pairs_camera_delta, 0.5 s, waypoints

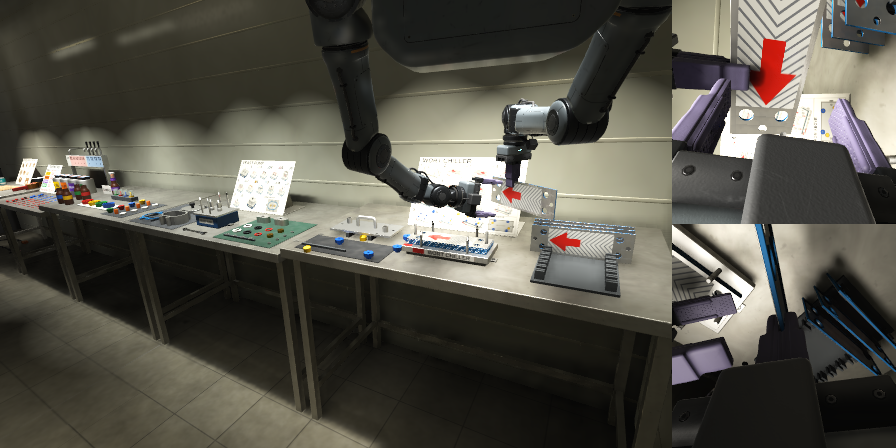R 566 -132 1204, 8 95 30, 95 -16 27, 3. L 502 -82 1195, 96 2 28, -10 96 26, 94. Base. Camera 505, -8 -95 -30

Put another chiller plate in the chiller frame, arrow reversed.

R: position x=-18 y=-11 z=+20 rotation rx=+0.6 ry=+5.8 rz=+1.8 grip=-3 | L: position x=+13 y=-10 z=-4 rotation rx=+2.9 ry=+6.0 rz=-8.4 | base forward=+0 left=+0 turn_left=+0.0
